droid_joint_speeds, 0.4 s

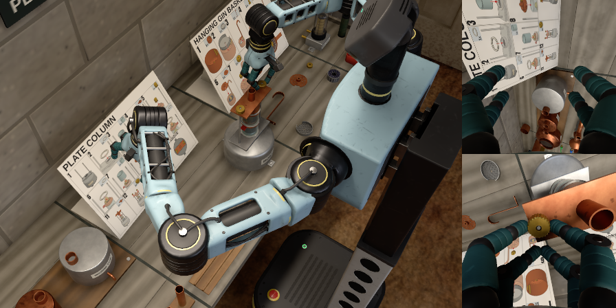R joints 79 45 -79 116 84 -97 -4, 417 -139 278, 0 0 -100, 30 96 0, 21, tips 18 -19 131, 19 19 131, -19 9 130, -19 -4 130. L joints 94 69 -93 113 75 -78 45, 512 305 302, 34 6 -94, -94 2 -34, 79, tips 19 48 131, 19 -47 131, -19 -48 131, -19 48 131. Torso joints 773. Base. Camera -91 761 1358, 32 -48 -82, -83 -56 0

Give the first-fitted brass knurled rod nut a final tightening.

[0.00, 0.00, 0.00, 0.00, 0.00, 0.00, 0.00, 1.00, 0.000, 0.042, -0.018, 0.000, -0.068, -0.032, 0.000, -0.055, -0.035, 0.000, 0.058, -0.039, 0.00, 0.00, 0.00, 0.00, 0.00, 0.00, 0.00, 0.29, 0.000, 0.000, 0.000, 0.000, 0.000, 0.000, 0.000, 0.000, 0.000, 0.000, 0.000, 0.000, 0.000, 0.000, 0.000, 0.000]
